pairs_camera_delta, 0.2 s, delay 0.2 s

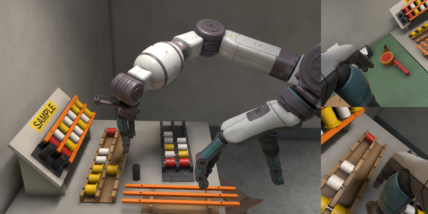R -123 139 1208, 1 98 19, 1 -19 98, 20, tips 21 30 153, 22 87 155, 9 54 93. L 155 134 641, 0 91 42, 100 2 -4, 119, tips 22 14 152, 30 -130 154, 6 -130 154. Base. Camera 726, 0 -91 -42

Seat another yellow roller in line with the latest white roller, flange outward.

R: position x=-44 y=+34 z=-46 rotation rx=+2.1 ry=+0.1 rz=+1.0 grip=+1 thumb thumb_x=+0 thumb_y=+0 thumb_z=+0 index index_x=+0 index_y=+0 index_z=+0 middle middle_x=+0 middle_y=+0 middle_z=-1 | L: position x=+0 y=+0 z=+0 rotation rx=+0.2 ry=+0.0 rz=+0.1 | base forward=+0 left=+0 turn_left=+0.0
